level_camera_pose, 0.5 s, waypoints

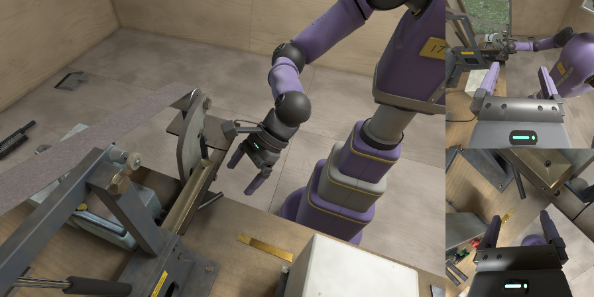R 28 457 292, -53 79 -32, -44 7 90, 68. L 475 101 185, -84 15 52, 53 4 84, 68. Camera 649, -2 78 63, 100 3 0
R507614323447579468456507590068 L619525296416515552553504584068

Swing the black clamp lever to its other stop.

R501622315440577478466500594068 L619525296416515553554504584068
